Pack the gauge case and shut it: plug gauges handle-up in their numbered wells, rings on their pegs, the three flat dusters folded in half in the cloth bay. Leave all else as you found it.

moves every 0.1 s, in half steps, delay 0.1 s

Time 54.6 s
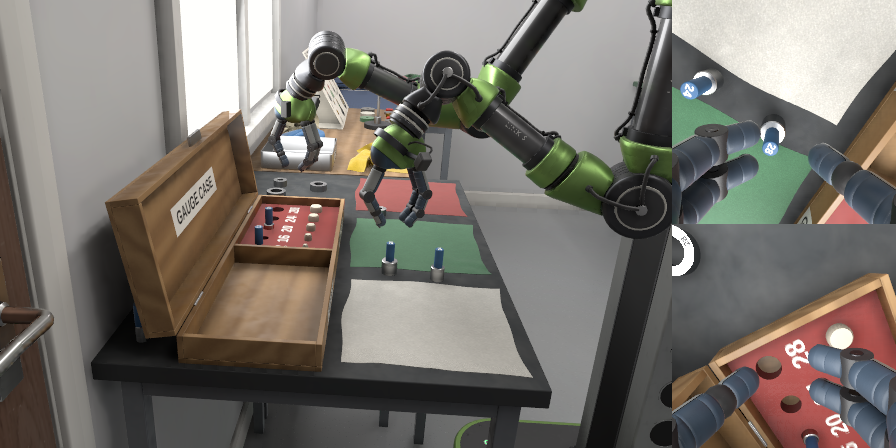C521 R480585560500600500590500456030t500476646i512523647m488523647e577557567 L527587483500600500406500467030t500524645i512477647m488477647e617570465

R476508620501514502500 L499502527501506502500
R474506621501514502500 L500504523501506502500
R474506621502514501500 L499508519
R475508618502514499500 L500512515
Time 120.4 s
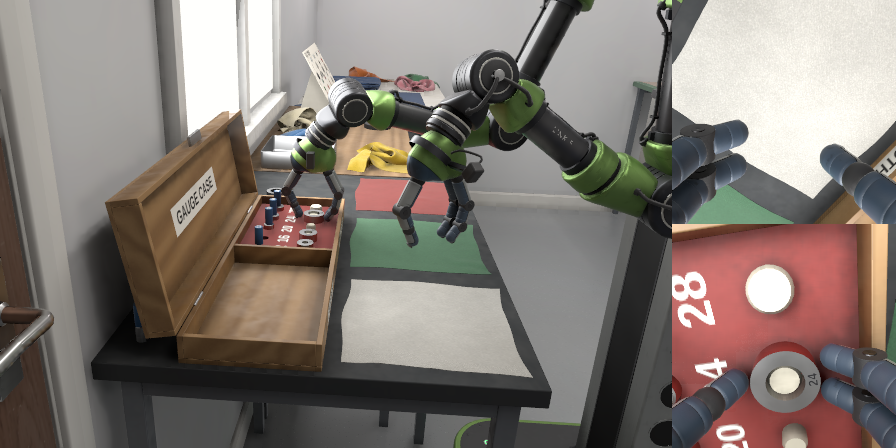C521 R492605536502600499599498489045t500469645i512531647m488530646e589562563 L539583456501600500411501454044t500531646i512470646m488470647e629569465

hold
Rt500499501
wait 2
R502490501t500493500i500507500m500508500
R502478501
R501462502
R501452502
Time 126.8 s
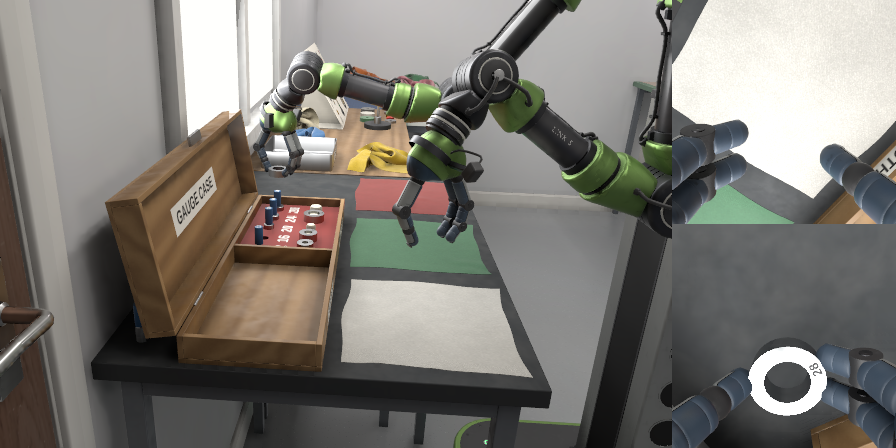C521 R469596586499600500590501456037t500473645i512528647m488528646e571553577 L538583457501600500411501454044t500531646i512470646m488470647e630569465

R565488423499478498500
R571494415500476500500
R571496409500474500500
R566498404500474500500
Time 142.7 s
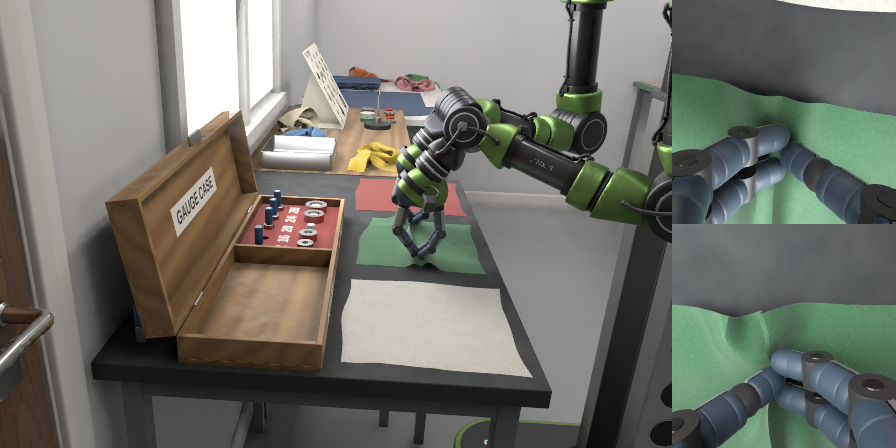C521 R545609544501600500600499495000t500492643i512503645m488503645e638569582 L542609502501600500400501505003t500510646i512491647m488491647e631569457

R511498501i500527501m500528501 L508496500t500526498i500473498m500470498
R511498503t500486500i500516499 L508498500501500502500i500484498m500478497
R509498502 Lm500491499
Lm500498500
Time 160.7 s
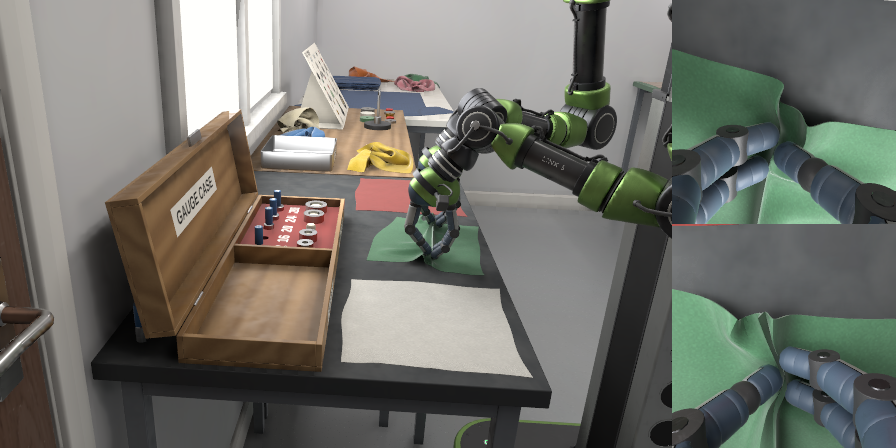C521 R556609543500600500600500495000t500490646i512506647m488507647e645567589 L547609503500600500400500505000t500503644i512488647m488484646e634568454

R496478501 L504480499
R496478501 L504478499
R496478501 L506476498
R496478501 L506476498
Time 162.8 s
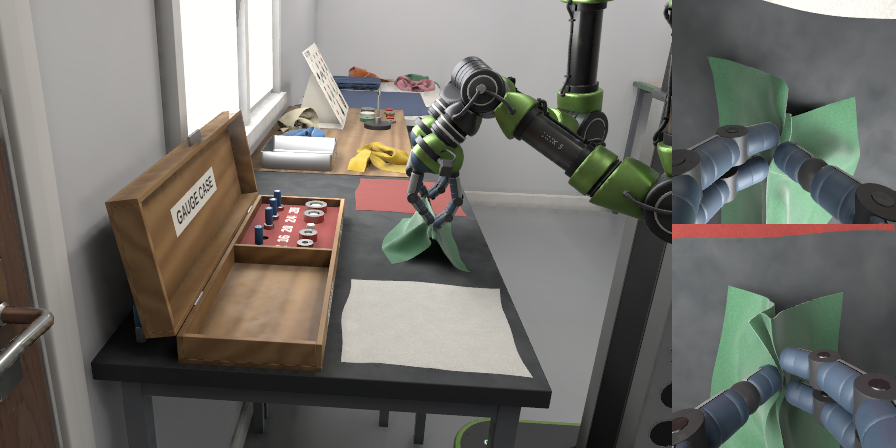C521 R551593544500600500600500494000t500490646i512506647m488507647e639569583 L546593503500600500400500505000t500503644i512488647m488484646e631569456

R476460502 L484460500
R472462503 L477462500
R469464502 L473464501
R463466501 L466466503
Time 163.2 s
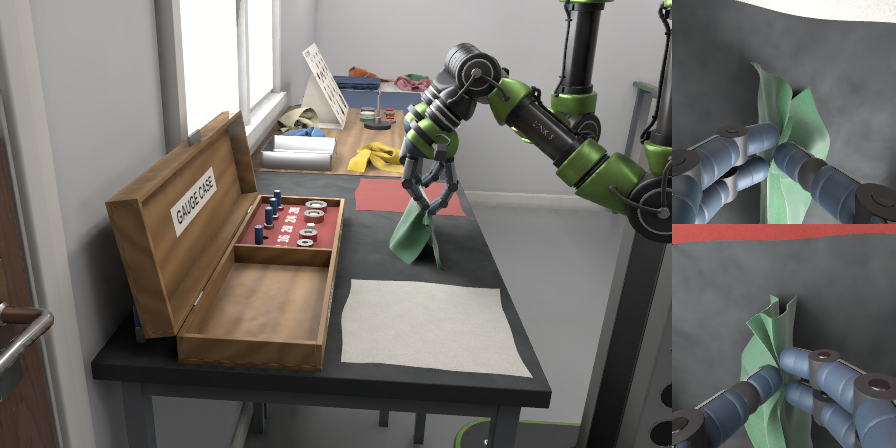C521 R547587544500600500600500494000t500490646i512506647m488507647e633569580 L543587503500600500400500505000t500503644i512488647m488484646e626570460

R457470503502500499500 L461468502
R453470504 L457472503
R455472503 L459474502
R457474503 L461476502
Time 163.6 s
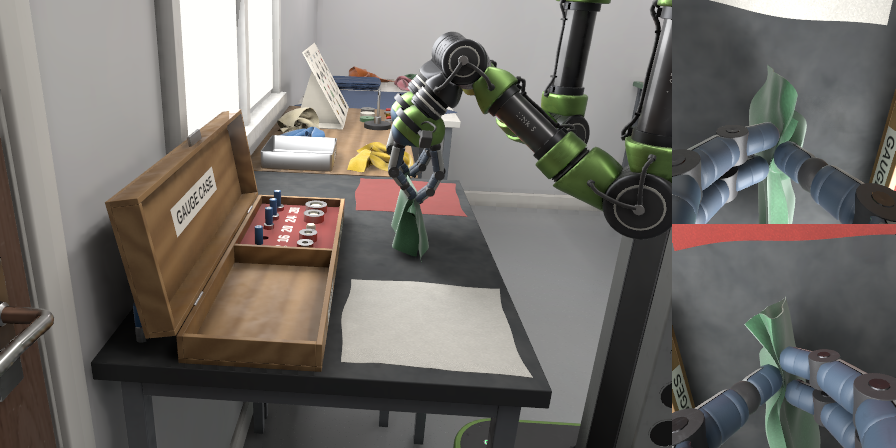C521 R540582544500600500600500494000t500490646i512506647m488507647e625570576 L537582503500600500400500505000t500503644i512488647m488484646e619570464

R463478501 L466478503
R468480502 L471480501
R474484503 L478484502
R480488503 L482488501
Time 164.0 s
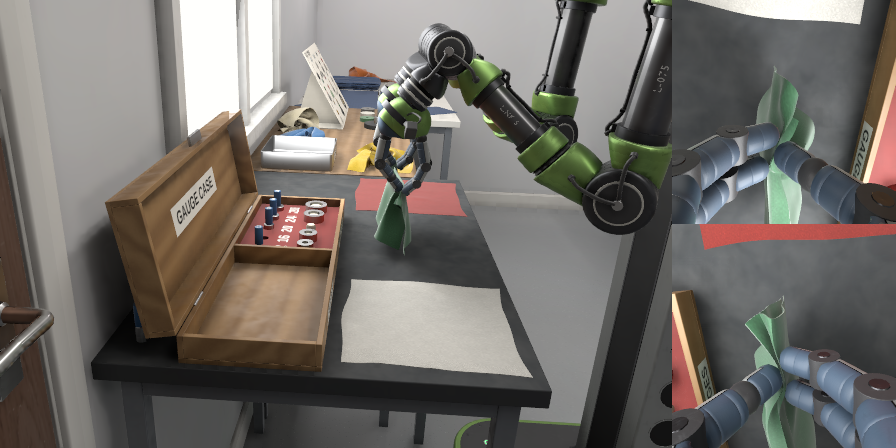C521 R533579544501600500600499494000t500490646i512506647m488507647e618570572 L531579504500600500400500505000t500503644i512488647m488484646e613570468

R486490502 L488492501
L492494500
hold
R500498500
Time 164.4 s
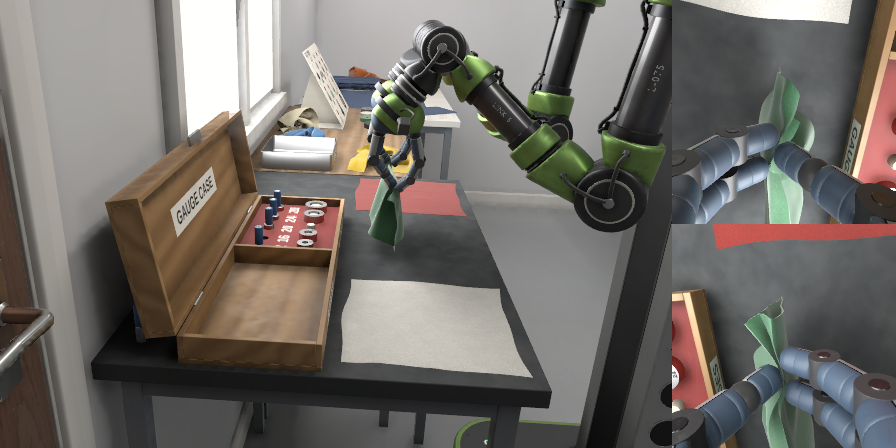C521 R531578545500600500600500494000t500490646i512506647m488507647e614569571 L528578504500600500400500505000t500503644i512488647m488484646e610570470

hold
hold
hold
hold
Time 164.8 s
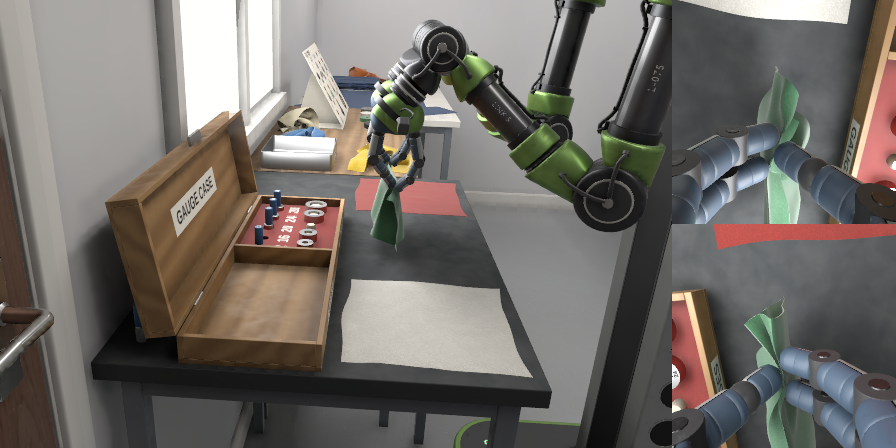C521 R530578545500600500600500494000t500490646i512506647m488507647e614569571 L528577504500600500400500505000t500503644i512488647m488484646e610570470

hold
hold
hold
hold
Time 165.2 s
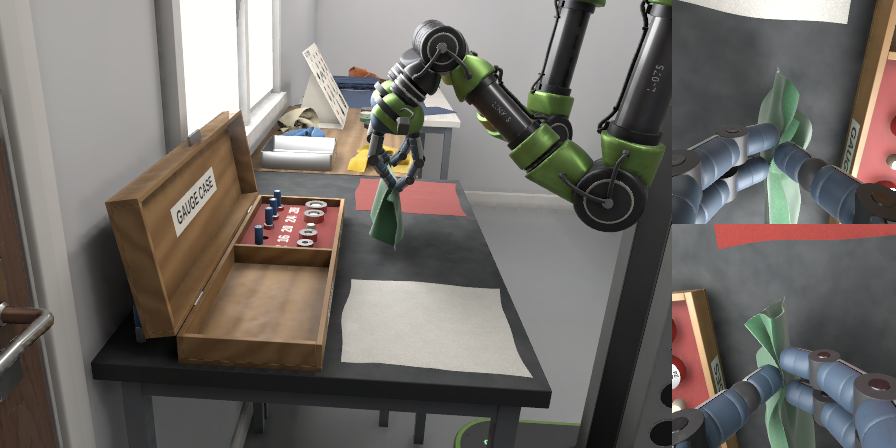C521 R530578545500600500600500494000t500490646i512506647m488507647e614569571 L528577504500600500400500505000t500503644i512488647m488484646e610570470

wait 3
B498505500
B492517500
L503498497 B485531500
B479543500
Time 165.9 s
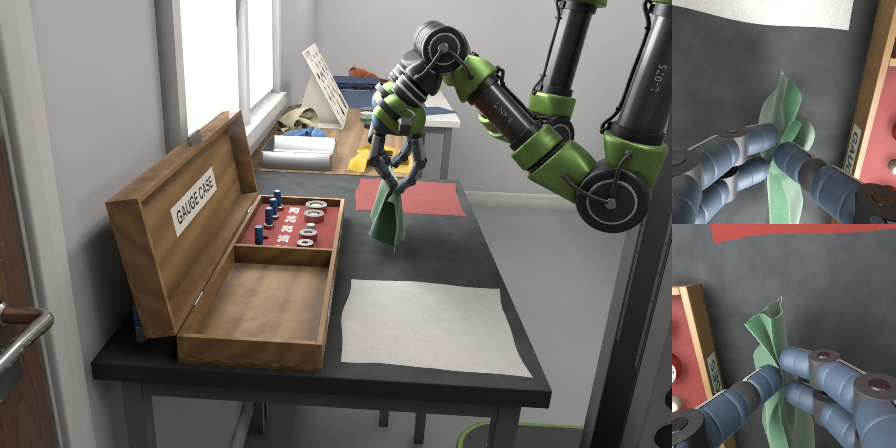C521 R532578540501600500600499494000t500490646i512506647m488507647e617569564 L530578499500600499400500505000t500503644i512488647m488484646e613570463

B477549500
B476549500
B479543500
B485532500
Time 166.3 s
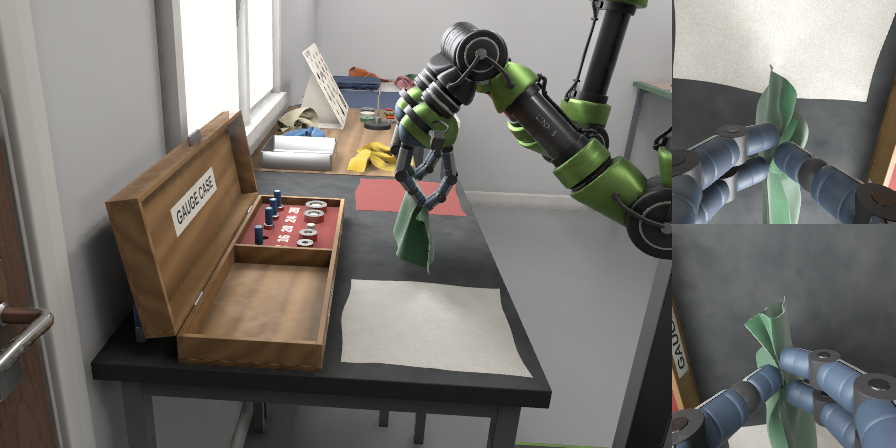C521 R541577518500600501600500495000t500490646i512506647m488507647e624569549 L539577478500600501400500505000t500503644i512488647m488484646e619570447

B493517500
B498509500
B500514500
B500528500
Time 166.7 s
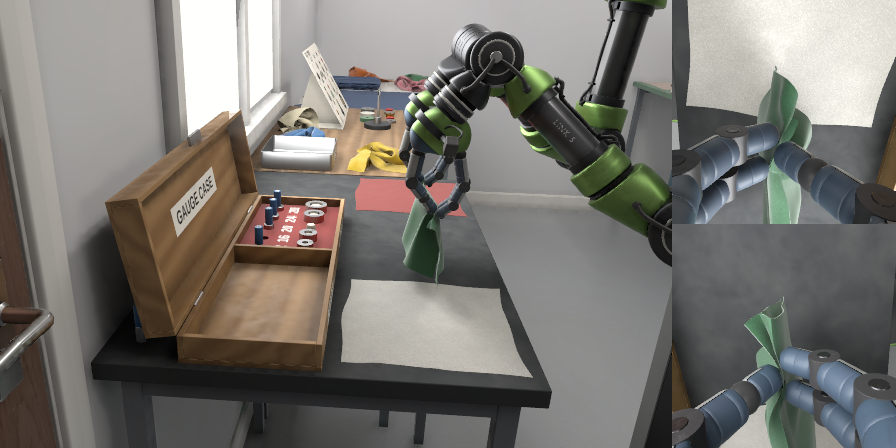C521 R543578513500600500600500494000t500490646i512506647m488507647e627569539 L541577472500600500400500505000t500503644i512488647m488484646e622569438

B500542500
B500553500
B500558501
B500559501
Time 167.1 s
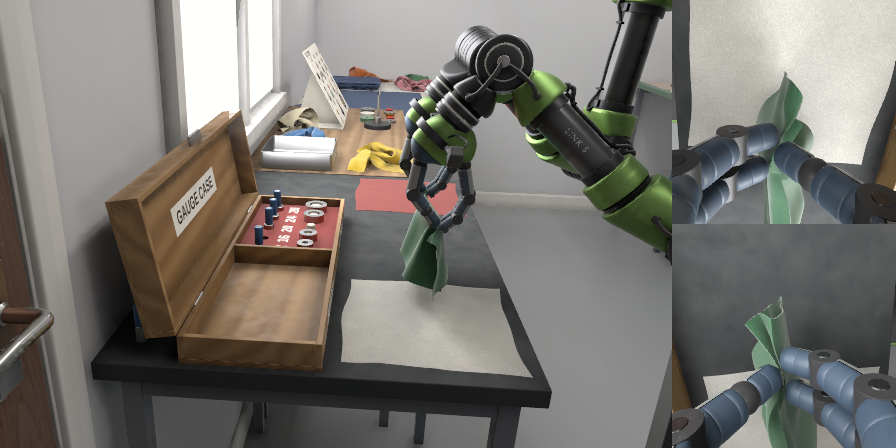C521 R542577493500600500600500494000t500490646i512506647m488507647e626569523 L540577453500600500400500505000t500503644i512488647m488484646e622570422

B500554500
B500546500
B500534500
B500521500
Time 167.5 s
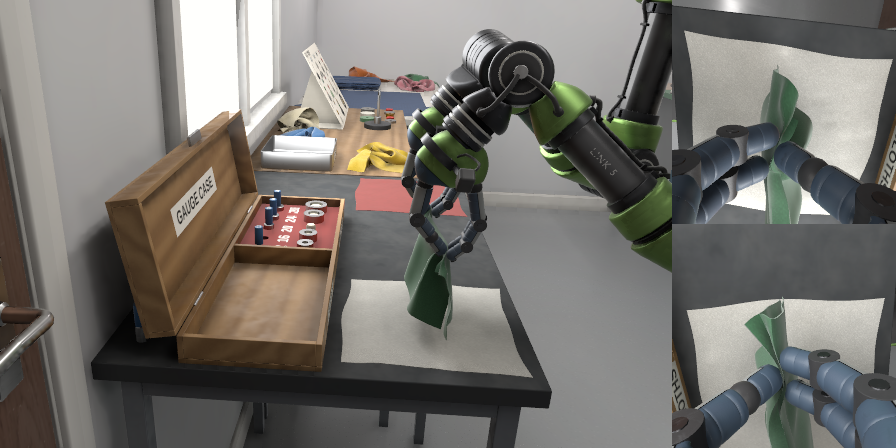C521 R541578471500600501600500495000t500490646i512506647m488507647e625569500 L539578430500600501400500505000t500503644i512488647m488484646e620569399

hold
hold
hold
hold
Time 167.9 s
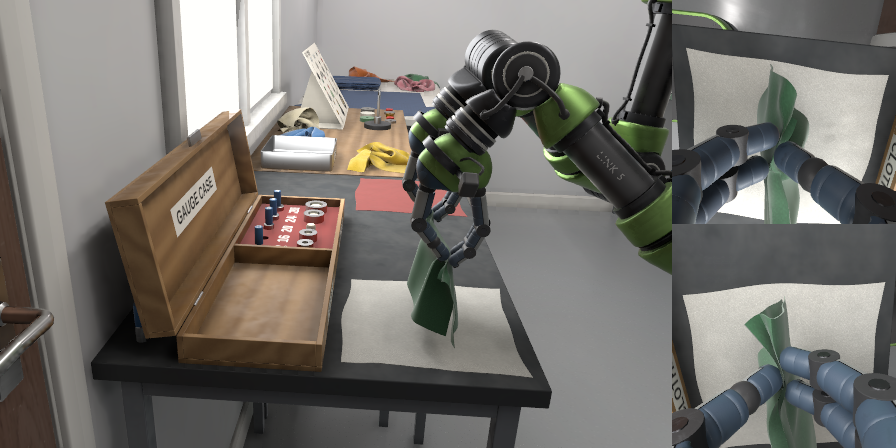C521 R541578469500600500600500495000t500490646i512506647m488507647e625569495 L539577428500600500400500505000t500503644i512488647m488484646e620569394

hold
hold
hold
hold
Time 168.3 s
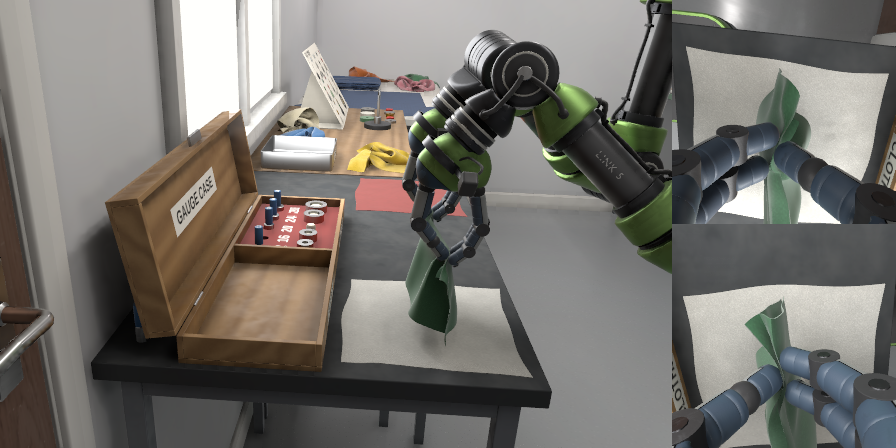C521 R541578469500600501600500495000t500490646i512506647m488507647e625569495 L539577428500600500400500505000t500503644i512488647m488484646e620570394

hold
hold
hold
hold
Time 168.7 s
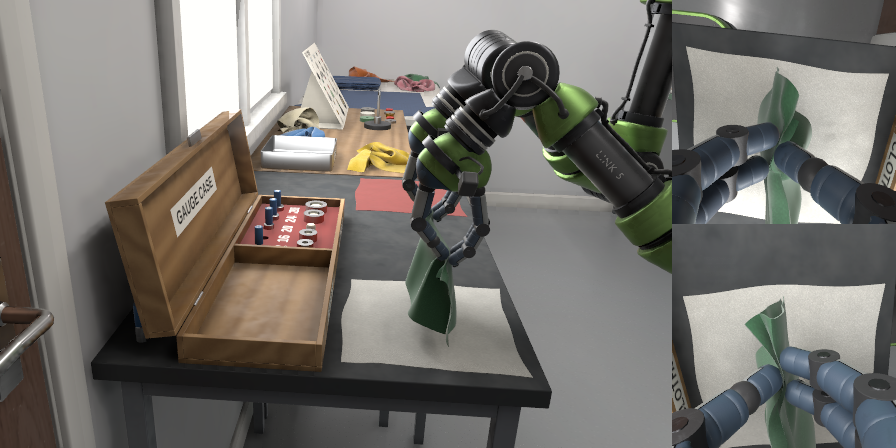C521 R541578469500600500600500495000t500490646i512506647m488507647e625569495 L539577428500600500400500505000t500503644i512488647m488484646e620570394

hold
hold
hold
hold
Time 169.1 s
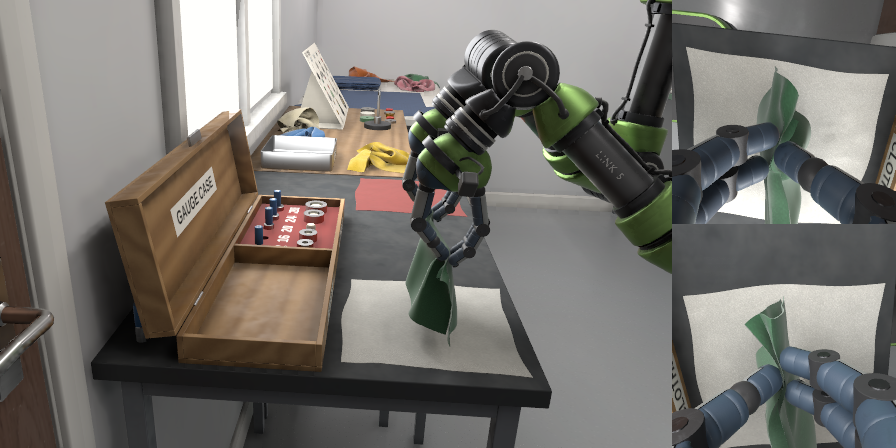C521 R541578469500600500600500495000t500490646i512506647m488507647e625569495 L539577428500600500400500505000t500503644i512488647m488484646e620570394

R496500501 L496500501
R490500503 L490500501
R480500503 L480500503
R474500505 L472500503
R465500507 L464500505
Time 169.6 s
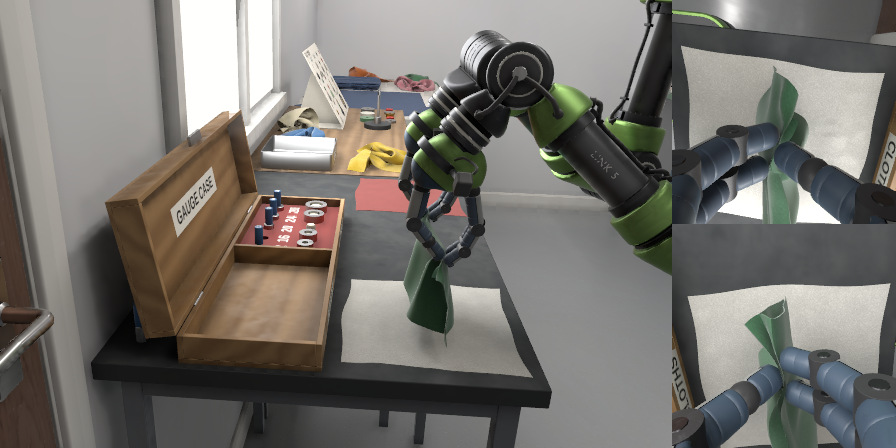C521 R539578469500600500600500494000t500490646i512506647m488507647e623569495 L537578428500600500400500505000t500503644i512488647m488484646e619569394

R458502507 L458500505
R451502509 L450502507
R445502510 L444502508
R437502512 L436504509
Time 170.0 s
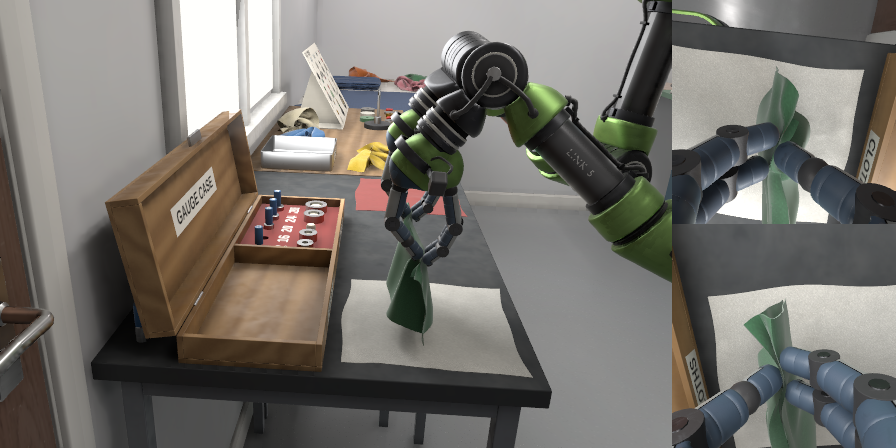C521 R532578470501600500600499495000t500490646i512506647m488507647e619568493 L529578429500600500400500505000t500503644i512488647m488484646e614569396

R431504512 L432504510
R431504512 L430504510
R433504511499500502500 L434504509
R441506511 L440506507
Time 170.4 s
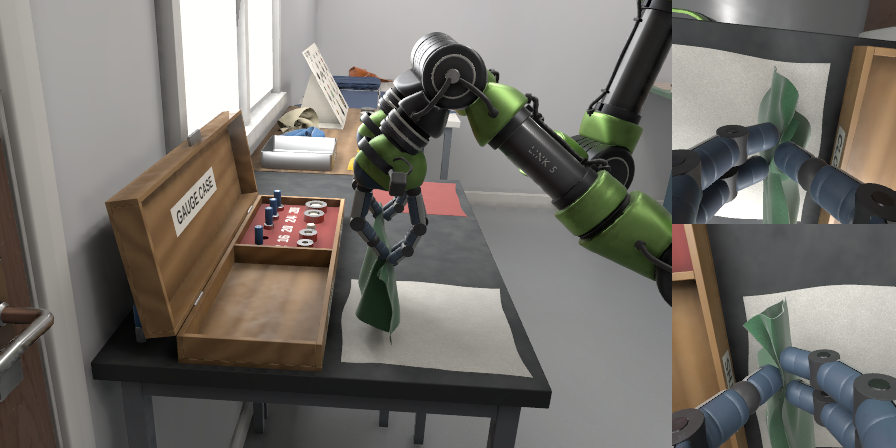C521 R520579472501600500600499495000t500490646i512506647m488507647e610566492 L518579431500600500400500505000t500503644i512488647m488484646e605566399

R444508508 L446508506
R448512507 L450512505
R450516507 L449514503
R452518504 L451518503
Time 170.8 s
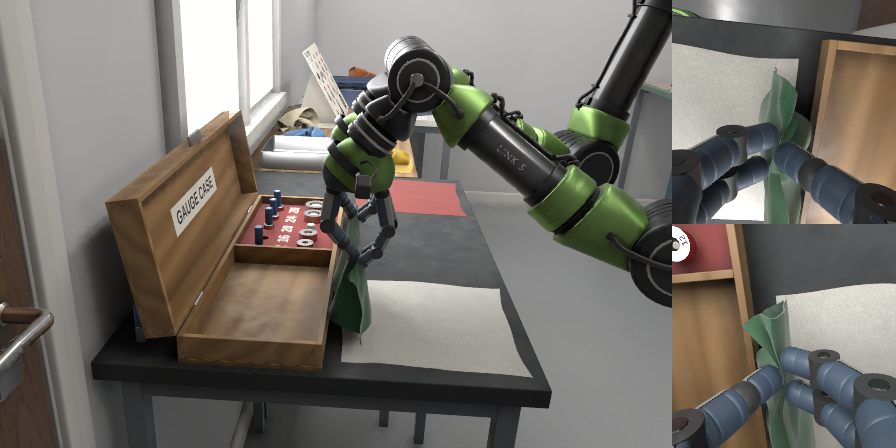C521 R511581473500600500600500495000t500490646i512506647m488507647e604564491 L509581432500600500400500505000t500503644i512488647m488484646e598564402

R452520504 L451520503
R453522504 L453524502
R453524504 L453524502
R455524503 L457524503
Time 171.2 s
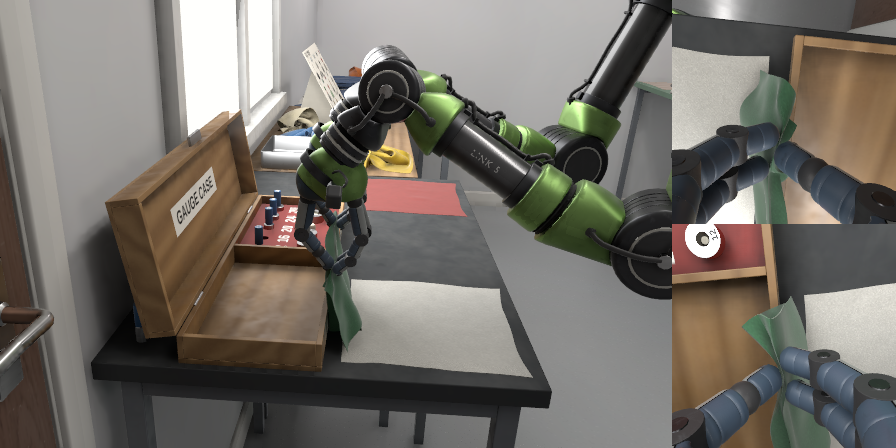C521 R503584473500600500600500495000t500490646i512506647m488507647e598562491 L500584432500600500400500505000t500503644i512488647m488484646e593562403

R460526504 L459526502
R462526504 L461526502
R464528503 L463528501
R464528503 L463528501
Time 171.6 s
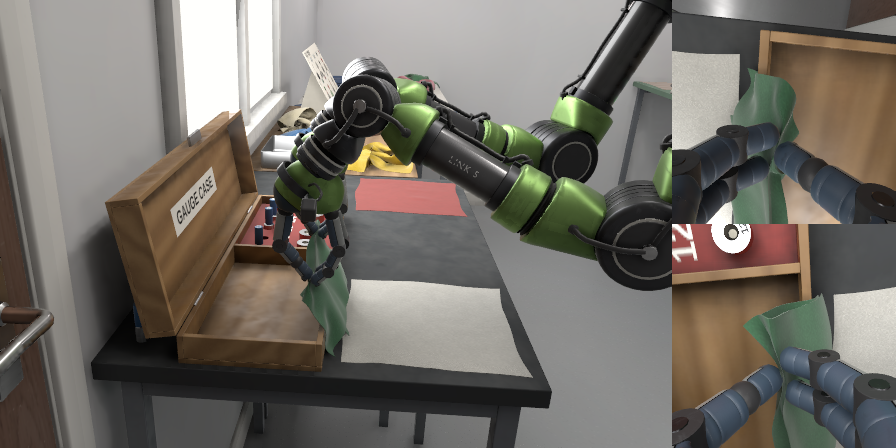C521 R496589474500600500600500495000t500490646i512506647m488507647e594560490 L493589432500600500400500505000t500503644i512488647m488484646e589560404

R462528504 L463528501
R464528503 L463530501
R464528503 L463528501
R466528503 L467528500
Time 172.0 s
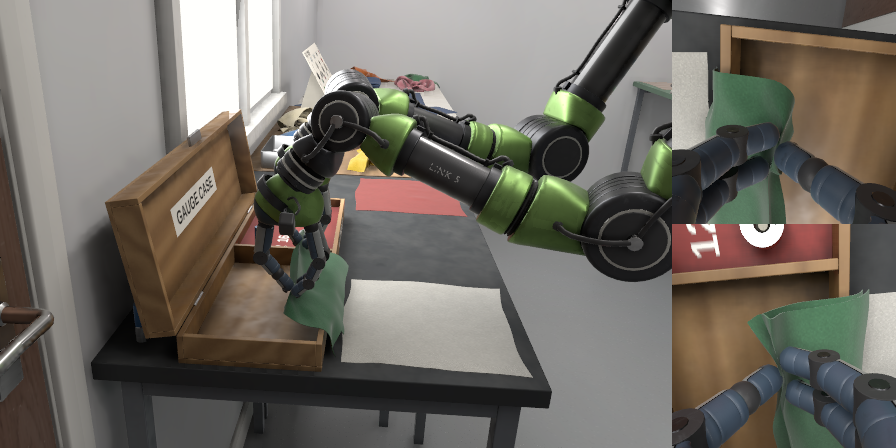C521 R489594474500600500600500495000t500490646i512506647m488507647e590558490 L487594433500600500400500505000t500503644i512488647m488484646e585558404

R468526502 L469526502
R470524504 L471524501
R474522503 L471524501
R474522503 L473522501
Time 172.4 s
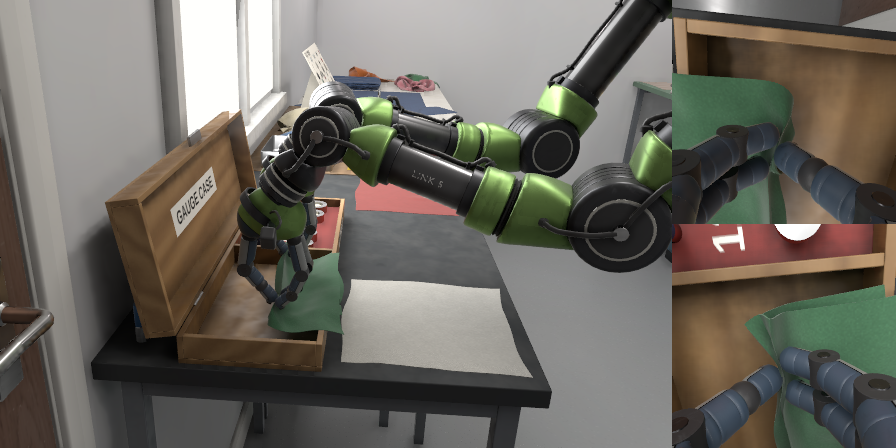C521 R484598475500600500600500495000t500490646i512506647m488507647e586556490 L481598433500600500400500505000t500503644i512488647m488484646e581555405

R474522503 L473522501
R474522503 L475522500
R474520503 L475520500
R476520502 L475520500
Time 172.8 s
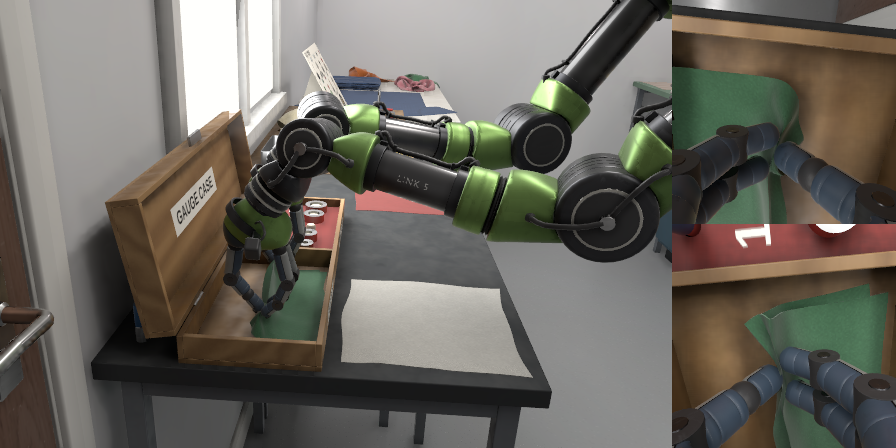C521 R479602475500600500600500495000t500490646i512506647m488507647e582553490 L477602433500600500400500505000t500503644i512488647m488484646e577553406

R476518502 L476518502
R478516502 L478516502
R480514501 L480514501
R480510503 L480512501
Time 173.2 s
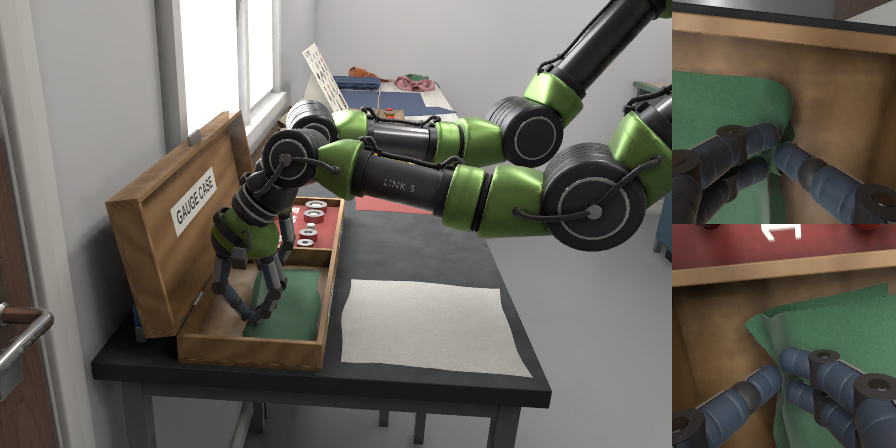C521 R475605475500600500600500495000t500490646i512506647m488507647e578551489 L472605434500600500400500505000t500503644i512488647m488484646e574550407

R480510503 L482510501
R480508503 L482508501
R480506501 L482508501
R484506502 L484506500
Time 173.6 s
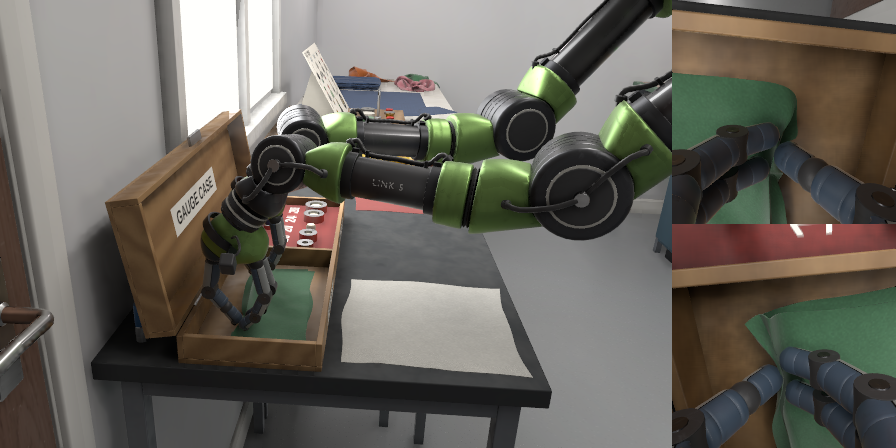C521 R471607475500600500600500495000t500490646i512506647m488507647e575548489 L469607434500600500400500505000t500503644i512488647m488484646e570547407

R488504501 L485504500
R494502502
R498500501
hold
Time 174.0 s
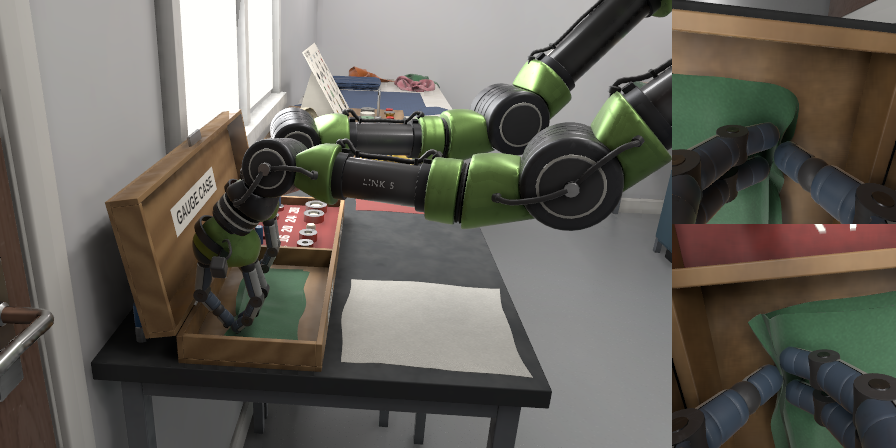C521 R469608475500600500600500495000t500490646i512506647m488507647e572545489 L467608434500600500400500505000t500503644i512488647m488484646e567545408

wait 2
Rt500510496i500493497m500492497 Lt500495498i500507498m500504499
Rt500503497i500500498m500499498 Lt500503500i500502499m500502500
Rt500495499i500508499m500507499 Lt500512502i500497500m500500501
Rt500492499i500511499m500509499 Lt500515501i500494500m500499501
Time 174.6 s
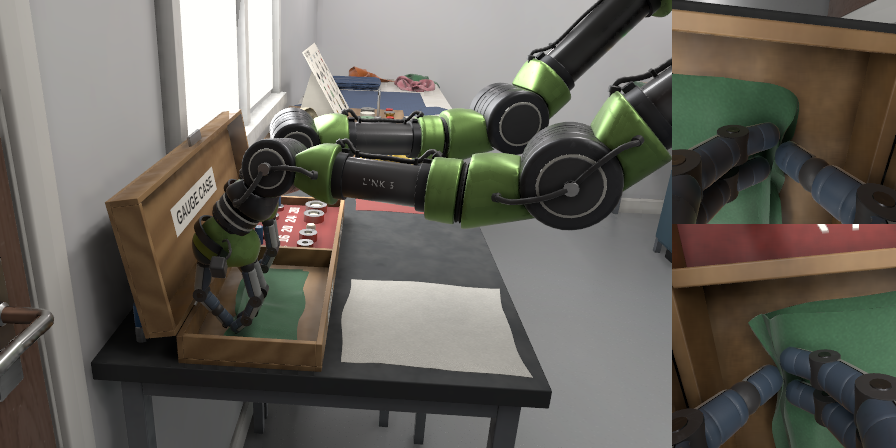C521 R469608475500600500600500495000t500490646i512507647m488508647e572545489 L466608434500600500400500505000t500504644i512489647m488485646e567545408

Rt500491500i500511500m500510500 Lm500498501
Ri500506500m500506500
Rt500498500
hold
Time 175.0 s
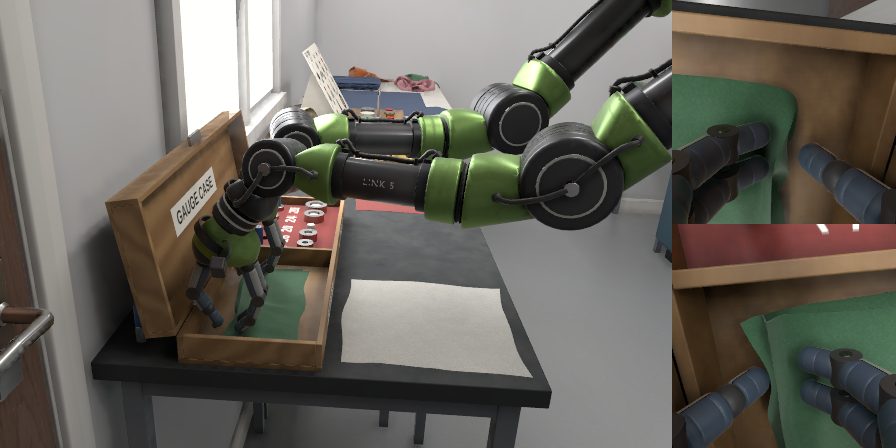C521 R469608475500600500600500495018t500482645i512517646m488517646e572545489 L466608434500600500400500505018t500518645i512483647m488484647e567545408

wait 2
R504492499 L502492499
R504486499 L502486499
R504482499 L504482499
R504480501 L504480501
R504478501 L506480500
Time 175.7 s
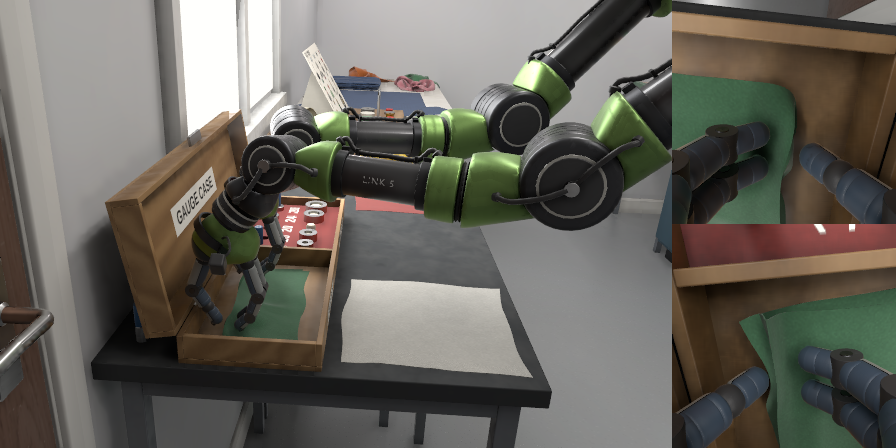C521 R469607475500600500600500495018t500482645i512517646m488517646e572545489 L466607434500600500400500505018t500518645i512483647m488484647e567545408

R504478501 L504478501500502500500
R506478500 L506478498
R508478500 L506478498
R508480500 L508478500
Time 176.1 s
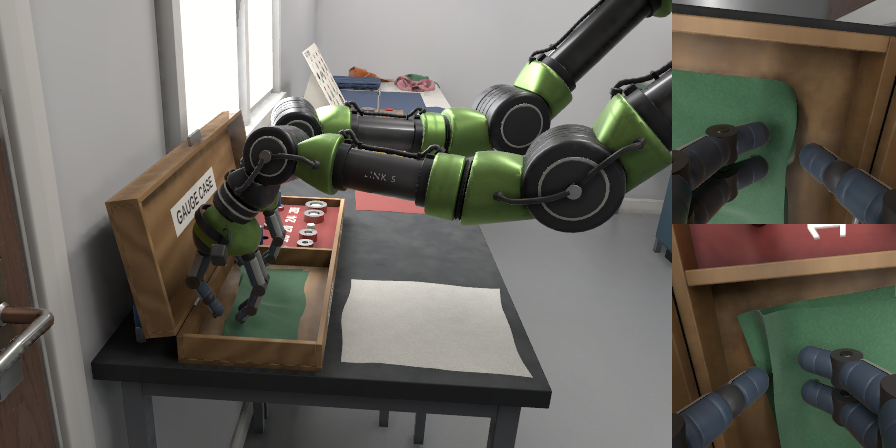C521 R469604475500600500600500495018t500482645i512517646m488517646e573546489 L467604434500600500400500506018t500518645i512483647m488483647e568545408

R510478499 L510478499
R514478498 L515476500
R518474497 L518474499
R522470498 L522472498
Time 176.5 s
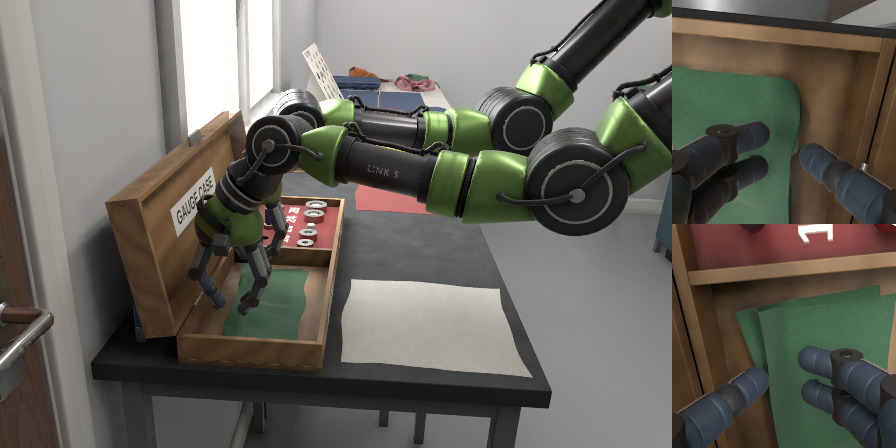C521 R470601475500600500600500495018t500482645i512517646m488517646e574547489 L468600434500600500400500506018t500518645i512483647m488483647e569546407

R522468498 L522470498
R522470498 L522470498
R520474499 L522474498
R516478500 L518478497
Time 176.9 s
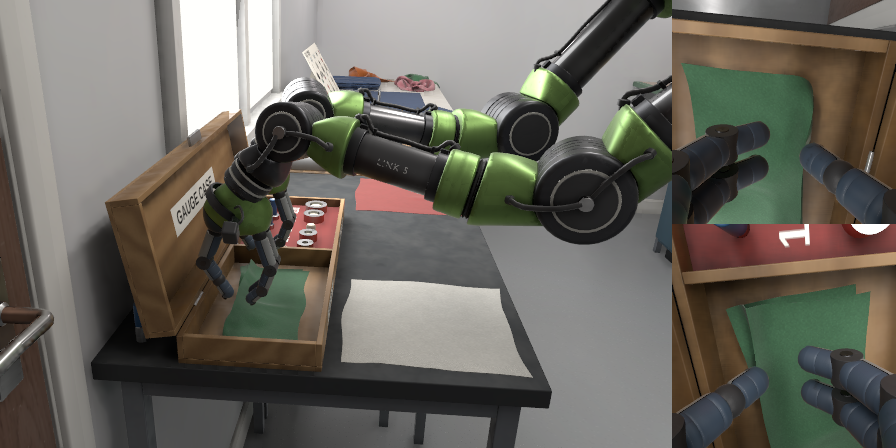C521 R473596475500600500600500495018t500482645i512517646m488517646e577549489 L471596434500600500400500506018t500518645i512483647m488483647e572549407

R514482498 L514482498
hold
hold
hold
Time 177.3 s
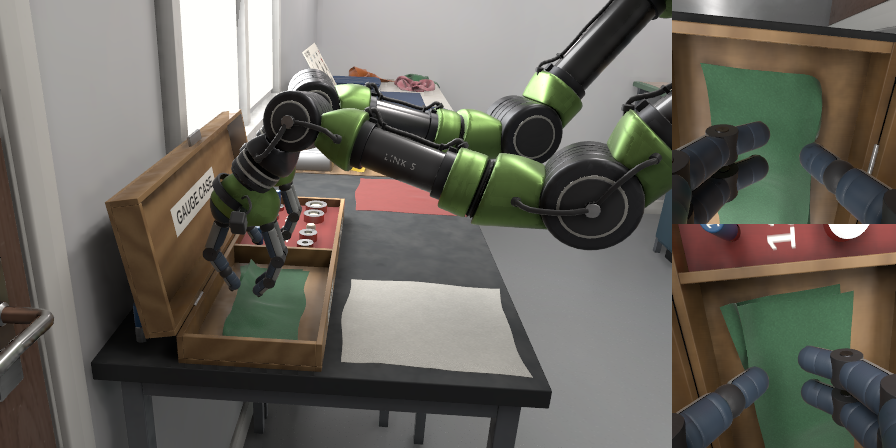C521 R475593475500600500600500495018t500482645i512517646m488517646e578550489 L473593433500600500400500506018t500518645i512483647m488483647e573550407

hold
R510498499t500495500i500505500m500505500 L510498499t500504500i500496500m500495500
R520498499t500487500i500512500m500512500 L520498497t500512500i500488500m500487500
R534498497 L534498495
R548498496t500492500 L548498494
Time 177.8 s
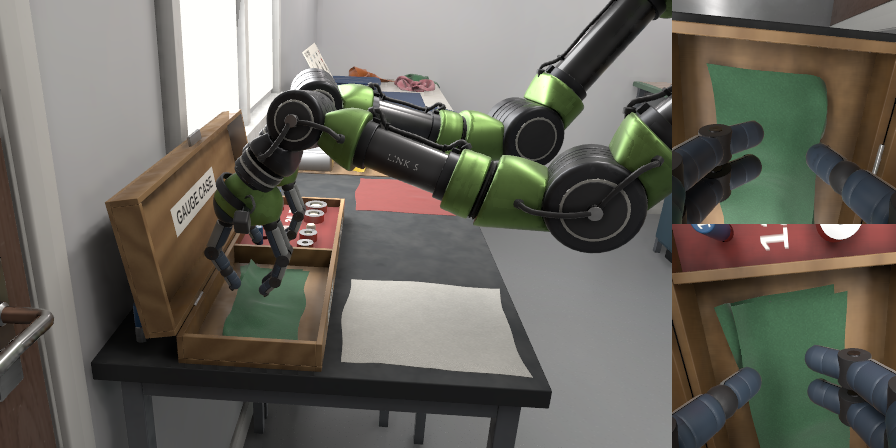C521 R477593475500600500600500495032t500474645i512524646m488524646e579551489 L475593433500600500400500506032t500525645i512476647m488476647e574551406

R566500493 L566498491
R582500491501500498500 L582500491
R594500490 L594500488
R605498489 L602500488499500498500
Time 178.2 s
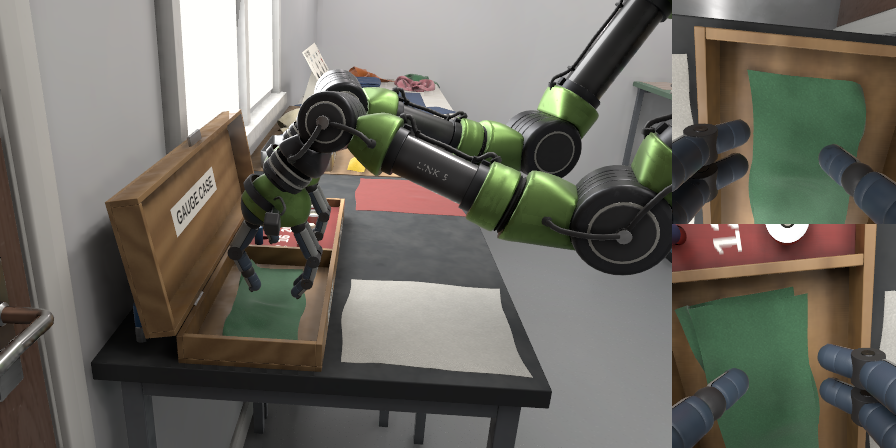C521 R488593474500600500600500495043t500469645i512529646m488529646e587556490 L485593432500600500400500506042t500530645i512471647m488471647e582556405

R609500490 L606500487
R609500490 L609500488
R609500488 L610500488
R609500488 L608500486
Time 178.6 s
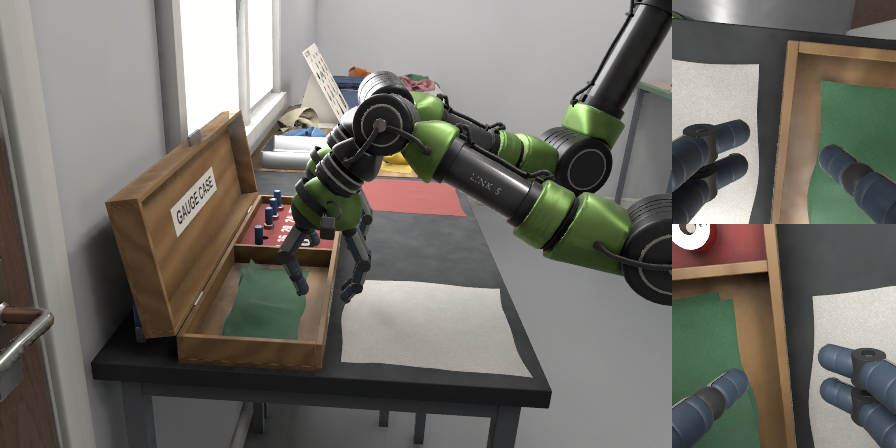C521 R505593472500600500600500495043t500469645i512529646m488529646e600563491 L502593430500600500400500506043t500530645i512471647m488471647e595563401

R607500489 L606502487499498498500
R603502490499498498500 L600502488
R591502491 L590502489
R578504492 L578504492499500498500
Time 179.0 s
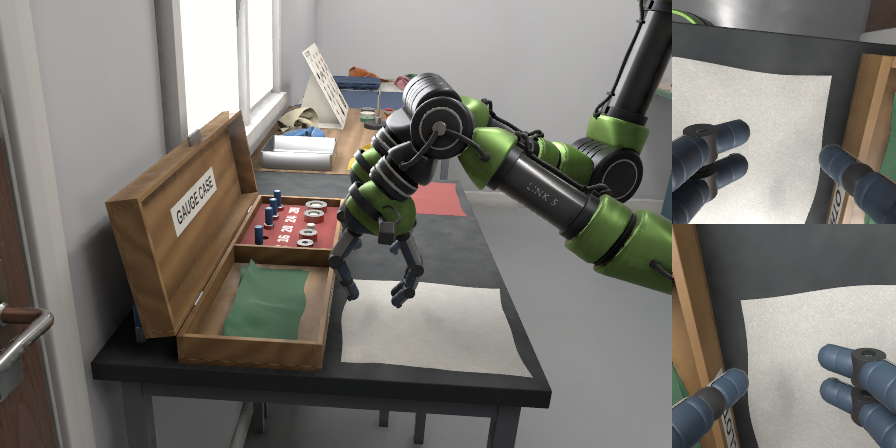C521 R522593471500600500600500495043t500469645i512529646m488529646e615568493 L519593428500600500400500505043t500530645i512471647m488471647e610568397

R564510493501500498500 L564510491
R552516495 L552516493
R545522497 L544522495
R539528498 L538528496
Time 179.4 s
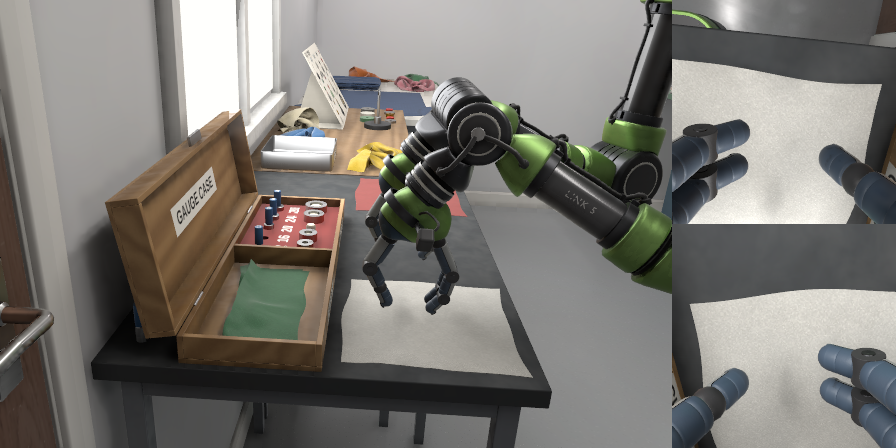C521 R532595470501600501600499495043t500469645i512529646m488529646e624569496 L529595427501600500400501505043t500530645i512471647m488471647e619569393

R534534497 L532534498
R528538497 L529538499
R524542498 L524542498
R520542499 L520544499
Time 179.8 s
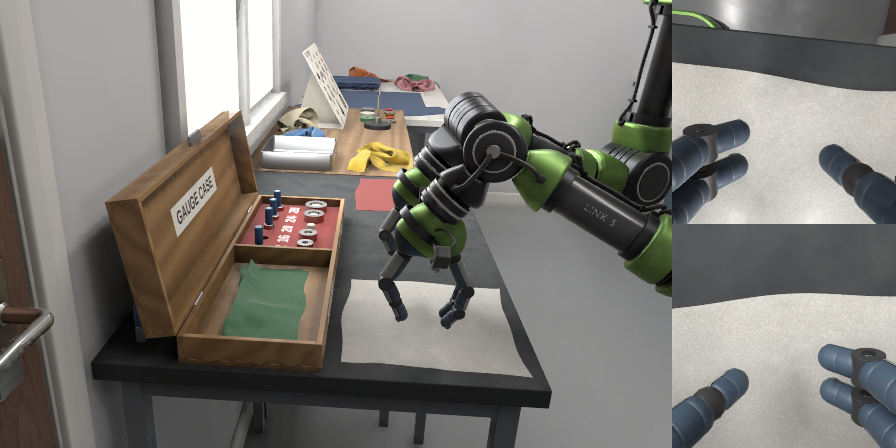C521 R537601470502600501600498495043t500469645i512529646m488529646e630570498 L534601427501600500400501505043t500530645i512471647m488471647e625570391

R518544499 L518544499
R518542499 L518542499
R514534498 L516534498
R512526499 L512526499
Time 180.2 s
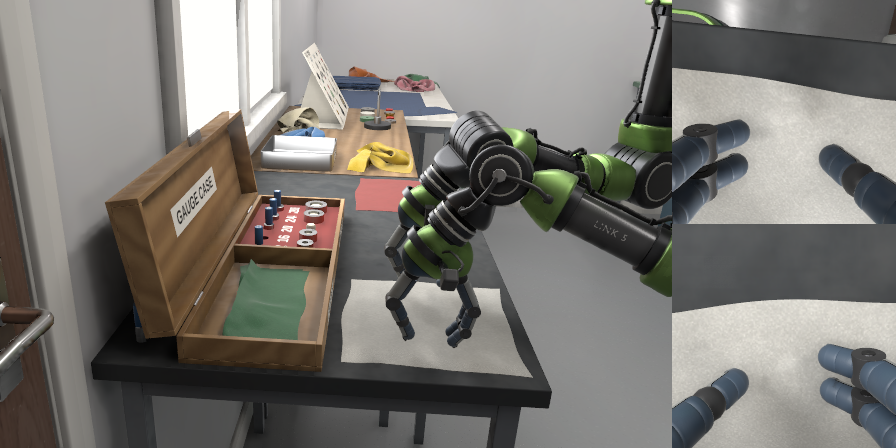C521 R540608469502600501600498495043t500469645i512529646m488529646e634570499 L537608427501600500400501505043t500530645i512471647m488471647e629570389

R508516500
hold
hold
hold
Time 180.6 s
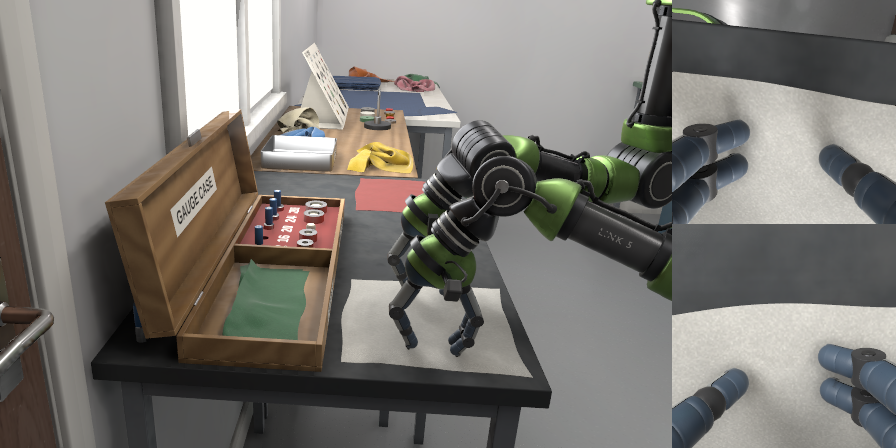C521 R541611469502600501600498495043t500469645i512529646m488529646e636570500 L538610427501600500400501505043t500530645i512471647m488471647e631570388

R502498499
hold
L502500499
R502500499 L502502499
R502504499 L502504499
L502504499
R502506499 L502504499
